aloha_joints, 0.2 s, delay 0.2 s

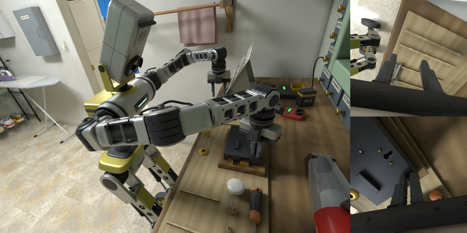R joints 108 11 -110 59 -66 85 163, 553 -75 85, 0 0 -100, 88 -48 0, 7. L joints 110 70 -95 112 -78 100 -41, 384 314 111, 0 0 -100, 100 10 0, 45. Torso joints 378. Base. Camera 491 -573 539, -33 79 -52, 94 31 -14
[1.925, 1.215, -1.653, 1.958, -1.361, 1.753, -0.717, 0.41, 1.886, 0.199, -1.921, 1.037, -1.156, 1.492, 2.838, 0.07, 0.378, 0.000, 0.000, 0.000]

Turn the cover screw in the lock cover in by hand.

[1.925, 1.215, -1.653, 1.957, -1.361, 1.753, -0.718, 0.41, 1.867, 0.203, -1.882, 1.035, -1.197, 1.517, 2.419, 0.20, 0.378, 0.000, 0.000, 0.000]
